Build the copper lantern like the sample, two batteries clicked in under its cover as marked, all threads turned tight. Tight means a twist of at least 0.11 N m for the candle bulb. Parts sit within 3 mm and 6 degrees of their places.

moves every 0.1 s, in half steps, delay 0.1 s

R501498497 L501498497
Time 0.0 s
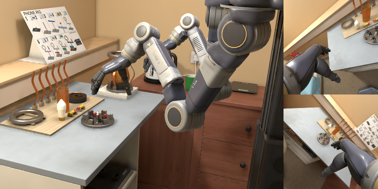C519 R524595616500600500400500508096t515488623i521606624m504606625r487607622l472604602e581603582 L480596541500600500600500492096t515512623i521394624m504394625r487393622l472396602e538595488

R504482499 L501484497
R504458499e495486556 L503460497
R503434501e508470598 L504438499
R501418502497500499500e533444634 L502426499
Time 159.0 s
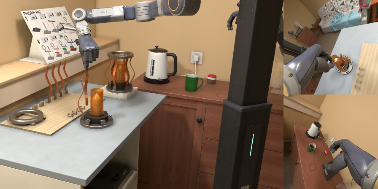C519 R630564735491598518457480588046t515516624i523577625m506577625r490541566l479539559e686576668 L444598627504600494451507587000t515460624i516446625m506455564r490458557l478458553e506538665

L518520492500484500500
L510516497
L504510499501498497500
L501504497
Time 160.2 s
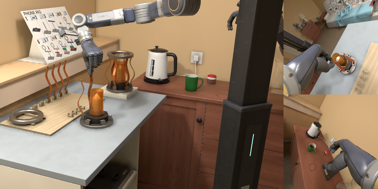C519 R630564735491598518457480588046t515516624i523577625m506577625r490541566l479539559e686576668 L448603626504600495442506581000t515460624i516446625m506455564r490458557l478458553e506540664

hold
L499498496
hold
hold
hold
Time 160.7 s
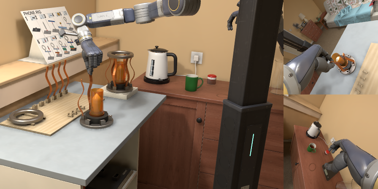C519 R630564735491598518457480588046t515516624i523577625m506577625r490541566l479539559e686576668 L448603626504600495442506581000t515460624i516446625m506455564r490458557l478458553e506540664

hold
hold
hold
L502500499
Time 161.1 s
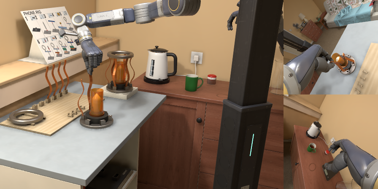C519 R630564735491598518457480588046t515516624i523577625m506577625r490541566l479539559e686576668 L448603626504600495442506581000t515460624i516446625m506455564r490458557l478458553e506540664

L501500502
L501502504
L502502506
L502500506
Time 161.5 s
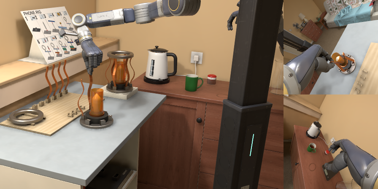C519 R630564735491598518457480588046t515516624i523577625m506577625r490541566l479539559e686576668 L448603627504600495442506581000t515460624i516446625m506455564r490458557l478458553e506540664

L502500506
L504500505
L503500503
hold
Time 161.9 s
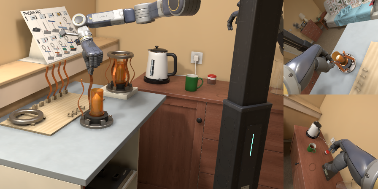C519 R630564735491598518457480588046t515516624i523577625m506577625r490541566l479539559e686576668 L448603629504600495442506581000t515460624i516446625m506455564r490458557l478458553e506540665

hold
hold
hold
hold
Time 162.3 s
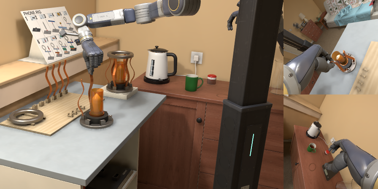C519 R630564735491598518457480588046t515516624i523577625m506577625r490541566l479539559e686576668 L448603629504600495442506581000t515460624i516446625m506455564r490458557l478458553e506540665

hold
hold
hold
Lt502493498r500499500
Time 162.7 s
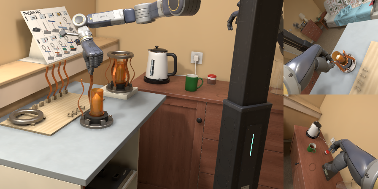C519 R630564735491598518457480588046t515516624i523577625m506577625r490541566l479539559e686576668 L448603629504600495442506581000t515460624i516446625m506455564r490458557l478458553e506540665

hold
hold
hold
L501498496
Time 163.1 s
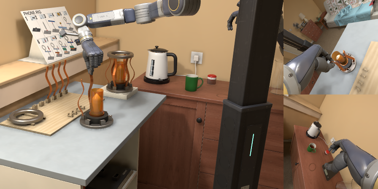C519 R630564735491598518457480588046t515516624i523577625m506577625r490541566l479539559e686576668 L448603629504600495442506581000t515461624i516446625m506455564r490458557l478458553e506540665

hold
hold
hold
hold
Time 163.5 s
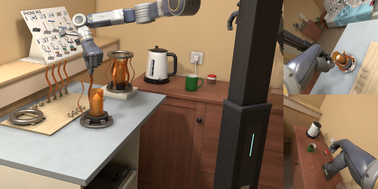C519 R630564735491598518457480588046t515516624i523577625m506577625r490541566l479539559e686576668 L448603629504600495442506581000t515461624i516446625m506455564r490458557l478458553e506540665

hold
hold
hold
L502500499
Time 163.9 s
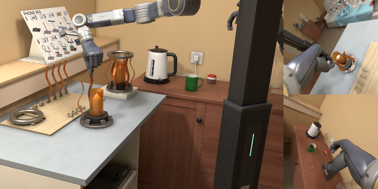C519 R630564735491598518457480588046t515516624i523577625m506577625r490541566l479539559e686576668 L448603629504600495442506581000t515461624i516446625m506455564r490458557l478458553e506540665

hold
L500502500
hold
L499502498
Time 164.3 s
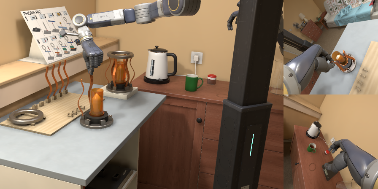C519 R630564735491598518457480588046t515516624i523577625m506577625r490541566l479539559e686576668 L448603629504600495442506581000t515461624i516446625m506455564r490458557l478458553e506540665

L501504497
L501506497
L502506499
L501508497
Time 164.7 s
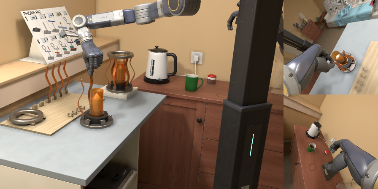C519 R630564735491598518457480588046t515516624i523577625m506577625r490541566l479539559e686576668 L448604629504600495442506581000t515461624i516446625m506455564r490458557l478458553e506541664

L499510498
L499514498e497500497
L501516497
L501514497
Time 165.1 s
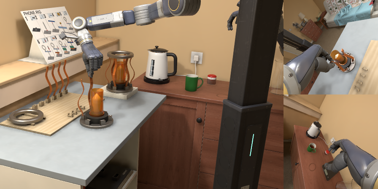C519 R630564735491598518457480588046t515516624i523577625m506577625r490541566l479539559e686576668 L448607629504600495442506581000t515461624i516446625m506455564r490458557l478458553e506542664

L501510497
L501506497
hold
L499502498
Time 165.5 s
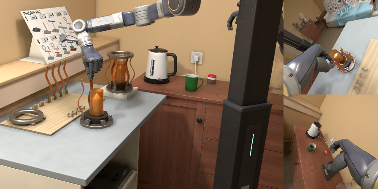C519 R630564735491598518457480588046t515516624i523577625m506577625r490541566l479539559e686576668 L448609629504600495442506581000t515461624i516446625m506455564r490458557l478458553e505543663

hold
hold
Lt501495499i501506499
L502500499t500498500i500502500
Lt500501500i500499500
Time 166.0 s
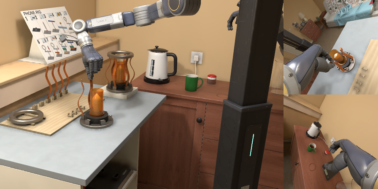C519 R631564735491598518457480588046t515516624i523577625m506577625r490541566l479539559e686576668 L448609629504600495442506581000t515461624i516446626m506455564r490458557l478458553e505543663

L499500498t500502499i500498499
L499498498t500503499i499497499
L501496497t500504500i499496500
L501488497t500507500i499493500m500500502r500502503l500500502
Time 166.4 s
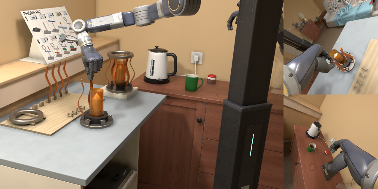C519 R630564735491598518457480588046t515516624i523577625m506577625r490541566l479539559e686576668 L448609629504600495442506581000t515463624i516444625m506455564r490458557l478458553e505543663

L501480497i499494500m500503505r500503504l501503503
L501478497m500501504r500501506l501502504
L501480497r500500505l500500503
L501486497m500500502l500500503
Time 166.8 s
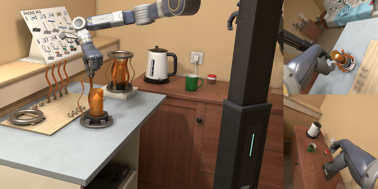C519 R630564735491598518457480588046t515516624i523577625m506577625r490541566l479539559e686576668 L448606629504600495442506581007t515469624i515438625m506457568r490460562l479461556e506541664

Lm500500502r500500502
Lt500500501m500500502
Lm500500502r500500501l500500501
L497498499500502500500t500504500i500495500m500500502
L485490507500516500500t500504500m500500502
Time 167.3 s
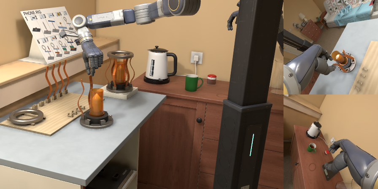C519 R630564735491598518457480588046t515516624i523577625m506577625r490541566l479539559e686576668 L448604629504600495442506581008t515470624i515437625m506457571r490460565l479461559e506541664

L469480514502532499500m500500502e501488504
L455472523502546499500m500500502e502484506
L444468529502558499500e502490506
L437470533501564497500e503494503
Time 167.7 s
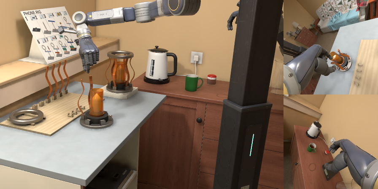C519 R630564735491598518457480588046t515516624i523577625m506577625r490541566l479539559e686576668 L441600632504600495461506592014t515474624i515432625m507457574r490460566l478461559e506539665

L436476535502564499500e503494503
L433488540503564501500e501496502
L432498549503564501500e495500497
L431506554503564501500e494502494
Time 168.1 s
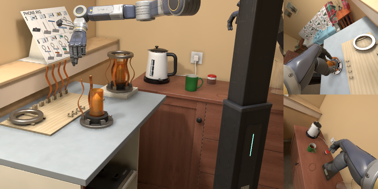C519 R630564735491598518457480588046t515516624i523577625m506577625r490541566l479539559e686576668 L427596641503600495510505599014t515474624i515432625m507457574r490460566l478461559e507537666

L432512556505564503500e489504493
L438512549505564503500e496504495
L448508540503564503500e500502500
L457504531501564504500e501498504
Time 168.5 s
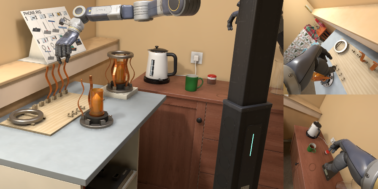C519 R630564735491598518457480588046t515516624i523577625m506577625r490541566l479539559e686576668 L411597653500600496556503583014t515474624i515432625m507457574r490460566l478461559e504538664

L462500525501564502500e505490503
L465502522501566502500
L468504517503564503500
L469508514503558503500
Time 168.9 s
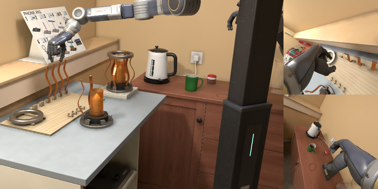C519 R631564735491598518457480588046t515516624i523577625m506577625r490541566l479539559e686576668 L402598660498600497589504545014t515474624i515432625m507457574r490460566l478461559e504536665

L470510512501554502500e470472485
L473512513501554502500
L475512512501554502500
L475512512501550502500
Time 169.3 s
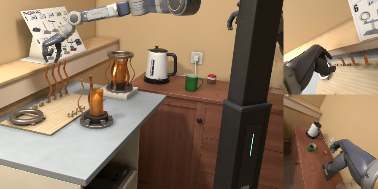C519 R630564735491598518457480588046t515516624i523577625m506577625r490541566l479539559e686576668 L395600663496600499600504503014t515474624i515432625m507457574r490460566l478461559e498530661

L476510512503546501500
L482506508503536501500
L489504504501524502500e470494472
L496502501500512500500e484494482
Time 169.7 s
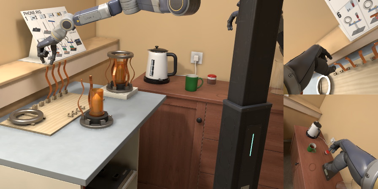C519 R630564735491598518457480588046t515516624i523577625m506577625r490541566l479539559e686576668 L389603666495600502595506470014t515474624i515432625m507457574r490460566l478461559e489527653

L502498499500504500500
L504498499
hold
hold
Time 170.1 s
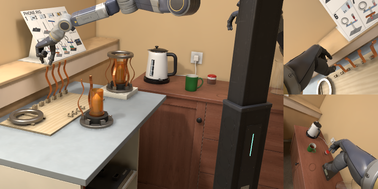C519 R630564735491598518457480588046t515516624i523577625m506577625r490541566l479539559e686576668 L389603667495600502593506465014t515474624i515432625m507457574r490460566l478461559e487526651

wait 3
L504498499
hold
L504498499
hold
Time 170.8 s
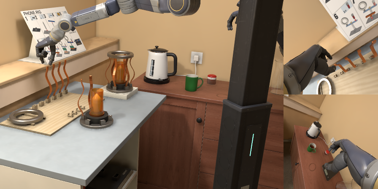C519 R630564735491598518457480588046t515516624i523577625m506577625r490541566l479539559e686576668 L389603667495600502593506465014t515474624i515432625m507457574r490460566l478461559e487526651

hold
L501514497t500495500i500504500
L501528496503500501500t500494500
L501530496i500505500
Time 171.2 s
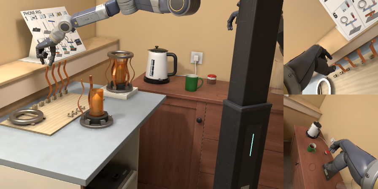C519 R630564735491598518457480588046t515516624i523577625m506577625r490541566l479539559e686576668 L389606667495600502593506465011t515472625i515433625m507457574r490460566l478461559e487527651

L501524496t500495500i500505500
L503514497t500496500i500505500
Lt500496500i500505500
Lt500495500i501505500
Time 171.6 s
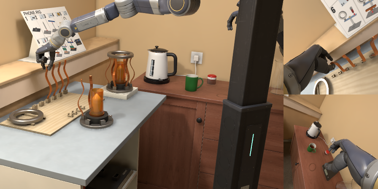C519 R630564735491598518457480588046t515516624i523577625m506577625r490541566l479539559e686576668 L388610667494600503593506465002t515466625i515439625m507457574r490460566l478461559e486531650

Lt500495500i501505500
Lt500495500i501505500
Lt500495500i501505500
Lt500498499i500502499
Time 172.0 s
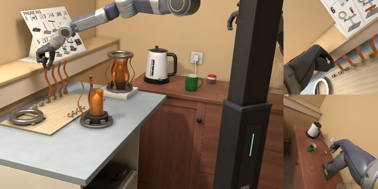C519 R630564735491598518457480588046t515516624i523577625m506577625r490541566l479539559e686576668 L389610667494600503593506465000t515461625i516444626m507457574r490460566l478461559e486531650

Lt501494497i501506497m500500498r500500499l501500499
Lt501493497i501507497m500500497r500500497l501500497
Lt501492498i501508498m500500497
L501496497i501507498m500500497r500500497
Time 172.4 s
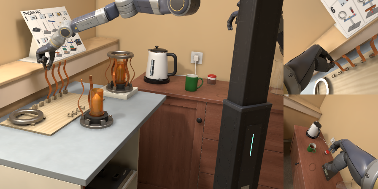C519 R630564735491598518457480588046t515516624i523577625m506577625r490541566l479539559e686576668 L389610667494600503593506465000t515460624i517445625m507457572r490460564l479460557e486531650

L501482497m500500497r500500497l500500498
L501466497m500500497l500500498
L504460499m500500497r500500497l500500498
L504464499
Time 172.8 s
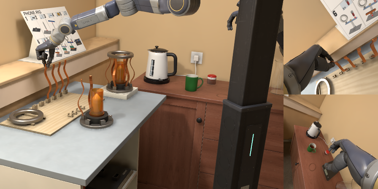C519 R630564735491598518457480588046t515516624i523577625m506577625r490541566l479539559e686576668 L388606667494600503593507465000t515460625i517445626m507457568r491460561l479460555e487529651

L502478499m500500497r499499498l500499498
hold
hold
L504498492500504500500m500499499r500499499l500499499
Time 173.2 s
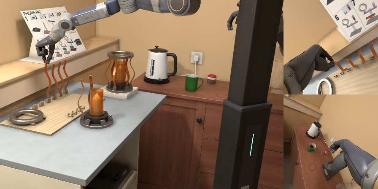C519 R630564735491598518457480588046t515516624i523577625m506577625r490541566l479539559e686576668 L389602667494600503593506465000t515460625i517445626m507456565r490459559l479459553e488526652

L508496487500506500500
L511494482500508500500
L515494476500514500500e492478494
L519494467500518500500e490470489
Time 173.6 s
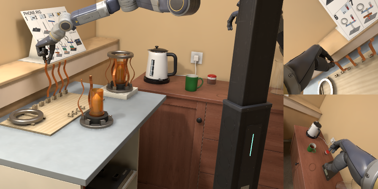C519 R630564735491598518457480588046t515516624i523577625m506577625r490541566l479539559e686576668 L390602664494600503591506460000t515460625i517445626m507456564r490458558l478459552e487524652

L523492461500522500500e491476490
L526492456499526498500e493490492
L527492453500528500500e490492489
L530496448500530500500e485484480
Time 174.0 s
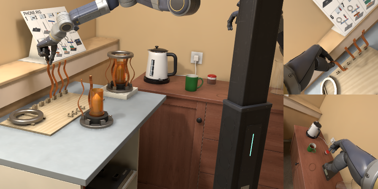C519 R630564735491598518457480588046t515516624i523577625m506577625r490541566l479539559e686576668 L395600656495600504583506444000t515460625i517445626m507455564r490458558l478459552e486518650

L533496441500534500500
L537498427500540500500
L541496418500546500500e468496454
L546496409499552498500e465496442
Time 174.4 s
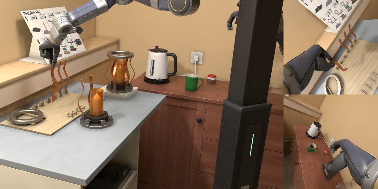C519 R630564735491598518457480588046t515516624i523577625m506577625r490541566l479539559e686576668 L403600642496600505564506423000t515460625i517445626m507455564r490458558l478459552e482515644

L555496403499558498500e465504438
L563494402499562498500e470506438
L572492405499564498500
L584492414499564498500
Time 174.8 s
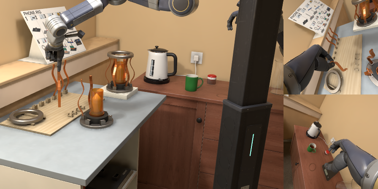C519 R630564735491598518457480588046t515516624i523577625m506577625r490541566l479539559e686576668 L415599621498600506525506403000t515460625i517445626m507455564r490458558l478459552e475515631

L591494424497562499500e491508478
L594496438497558499500e496496489
L593500451499552498500e499496498
L581508463499542498500
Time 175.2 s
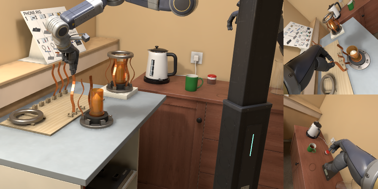C519 R630564735491598518457480588046t515516624i523577625m506577625r490541566l479539559e686576668 L435598607501600506480506402000t515460625i517445626m507455564r490458558l478459552e473516626

L565512473497534499500
L547514483497524499500
L530514490499514498500
L515512493499506498500
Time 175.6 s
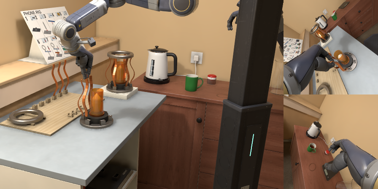C519 R630564735491598518457480588046t515516624i523577625m506577625r490541566l479539559e686576668 L448601602502600505459505409000t515460625i517445626m507455564r490458558l478459552e473518628

L505510496499502498500
hold
L501500497
hold
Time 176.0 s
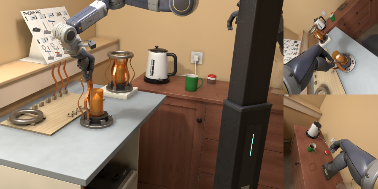C519 R630564735491598518457480588046t515516624i523577625m506577625r490541566l479539559e686576668 L449602601503600505457506410000t515460625i517445626m507455564r490458558l478459552e473520628

hold
hold
hold
hold
L502500499
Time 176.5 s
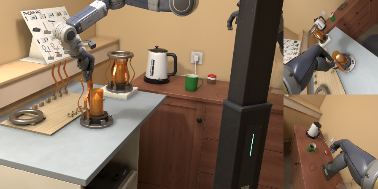C519 R630564735491598518457480588046t515516624i523577625m506577625r490541566l479539559e686576668 L449602601503600505457506410000t515460625i517445626m507455564r490458558l478459552e473520628

L502502499
L502504499
L502504499
L502504499
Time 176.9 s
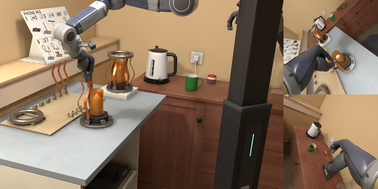C519 R630564735491598518457480588046t515516624i523577625m506577625r490541566l479539559e686576668 L449603602503600505457506410000t515460625i517445626m507455564r490458558l478459552e473520628

L502504499
L504504499
L504506499
L504510499
